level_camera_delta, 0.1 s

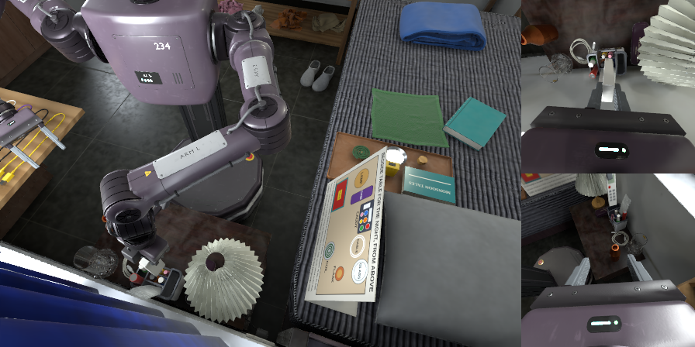R -602 618 437, 56 71 -43, -60 0 -80, 70. L -295 704 176, -19 98 -11, 87 11 -49, 20. Base. Camera 973, -1 86 51, 100 1 0

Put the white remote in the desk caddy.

R500501500 L508525476500483490491 B500500500
